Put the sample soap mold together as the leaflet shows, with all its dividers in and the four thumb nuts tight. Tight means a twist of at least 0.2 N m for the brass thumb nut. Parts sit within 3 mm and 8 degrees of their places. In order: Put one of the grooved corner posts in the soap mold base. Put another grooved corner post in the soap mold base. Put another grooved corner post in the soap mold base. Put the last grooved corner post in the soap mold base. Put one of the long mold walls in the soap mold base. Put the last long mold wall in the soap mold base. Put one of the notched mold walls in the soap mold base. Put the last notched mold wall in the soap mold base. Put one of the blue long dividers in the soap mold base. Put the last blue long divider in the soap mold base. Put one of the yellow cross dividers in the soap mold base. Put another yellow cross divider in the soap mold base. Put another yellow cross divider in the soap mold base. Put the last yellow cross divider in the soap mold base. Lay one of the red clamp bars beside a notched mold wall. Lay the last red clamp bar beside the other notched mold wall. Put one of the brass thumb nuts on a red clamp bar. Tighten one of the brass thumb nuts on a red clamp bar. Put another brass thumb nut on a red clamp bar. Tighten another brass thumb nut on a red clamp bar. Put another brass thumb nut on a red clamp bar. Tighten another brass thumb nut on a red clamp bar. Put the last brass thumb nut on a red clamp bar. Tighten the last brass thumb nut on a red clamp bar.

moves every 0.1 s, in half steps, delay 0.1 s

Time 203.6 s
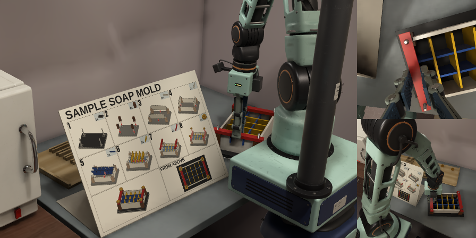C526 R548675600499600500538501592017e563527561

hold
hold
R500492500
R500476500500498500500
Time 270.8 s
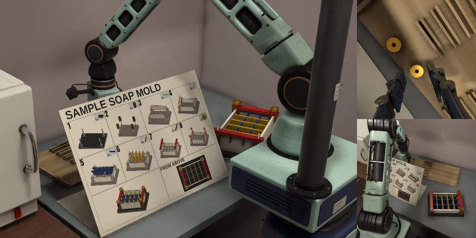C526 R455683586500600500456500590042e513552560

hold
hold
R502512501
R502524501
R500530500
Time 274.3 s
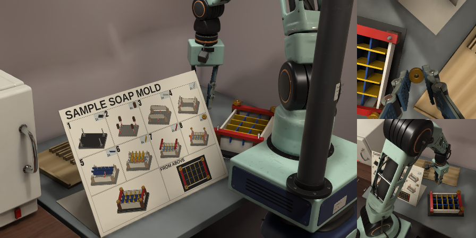C526 R526663621500600501402500483025e562533572

R542502420499460497500
R519506445498474499500
R506514472498486499500
R500520491498496499500
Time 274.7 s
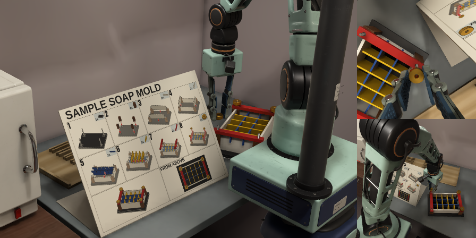C526 R534665606500600501410501457025e568527561

R498516499
hold
hold
hold
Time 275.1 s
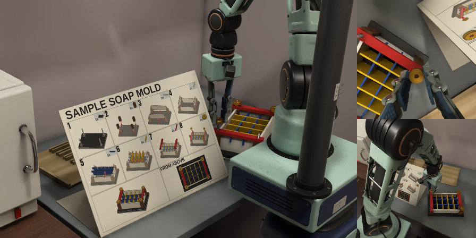C526 R534667606500600500410500456025e567528563

hold
R500504500
R500506500
R500510500e507504512
R501510498e511506514
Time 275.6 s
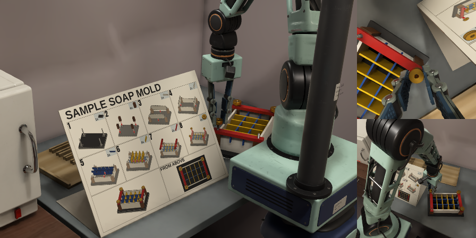C526 R534668606500600501410500456025e567529564

R500510500
R500510500
R500510500
R500508500
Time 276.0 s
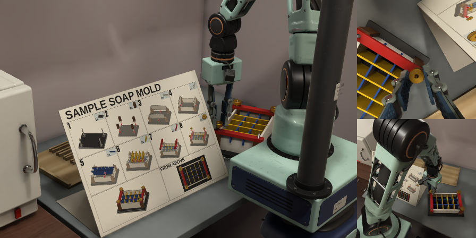C526 R534670606500600501410501457025e568530567

hold
hold
hold
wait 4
R500498500500528500504
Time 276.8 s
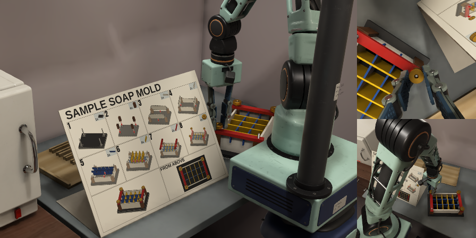C526 R534671606500600500410500456025e568530567

R500498500500560500500
R500498500502586501500
R500498500502602501500
R500498500500608500500
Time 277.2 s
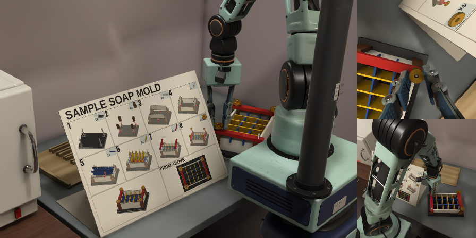C526 R534671606500600501400500495025e565530566

R502498501500608500500
R502498501500610500500
R502498501500610500500
R502498501500612500500
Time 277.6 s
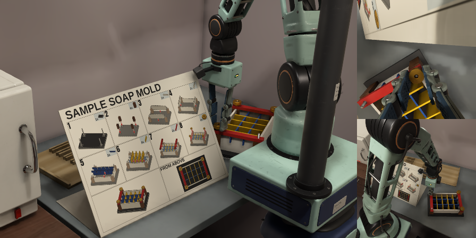C526 R534671606500600500429499571025e560529563

R503498499501612498500
R503498499501610498500
R503498499500608500500
R503498499500610500500
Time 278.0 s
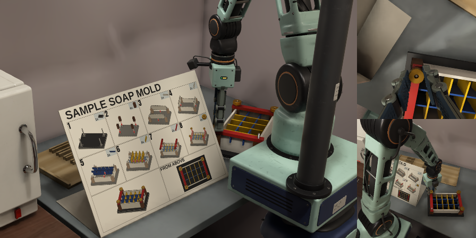C526 R534671606500600501507499600025e555529561

R501498498500610500500
R501498498500610500500
R501498498500612500500
R501498498500610500500
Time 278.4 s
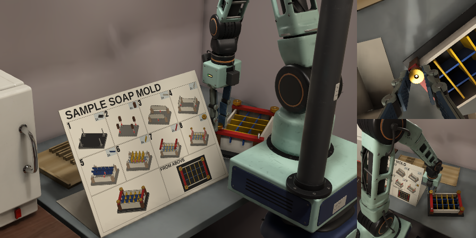C526 R534671606500600501579500561025e550529558

R501498498500606500500
R501498498500592500500
R501498498500570500515
R501498498500538500508
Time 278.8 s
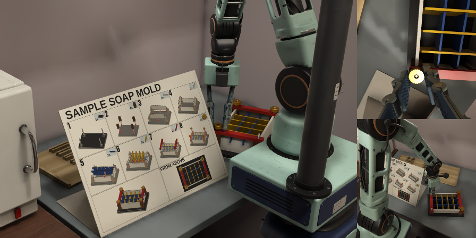C526 R534671606500600501599500487025e545529556

hold
hold
R499502502500496500500
R499502502500474500500
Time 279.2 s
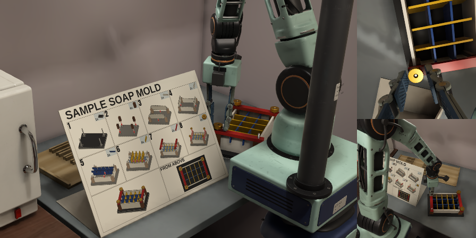C526 R534671606500600501595500470033e544530555

R500500500500446500500
R500500500500420500500
R500500500500402500500
R500500500500396500500
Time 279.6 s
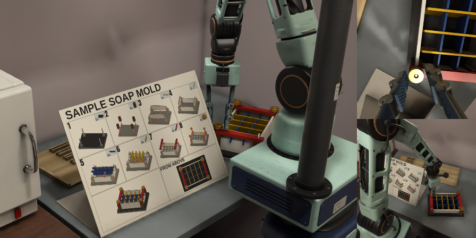C526 R534671606500600501600500507033e547529557

R500500500498398499500
R500500500498398499500
R500500500500396500500
R500500500500394500500
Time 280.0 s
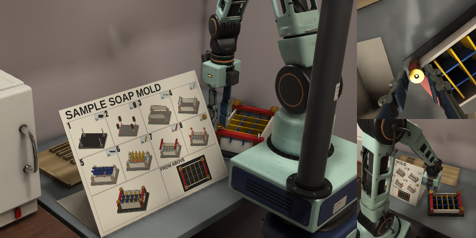C526 R534671606500600500565499576033e552529559

R500500500500396500500
R500500500500398500500e516500508
R500500500500396500500
R500500500500394500500
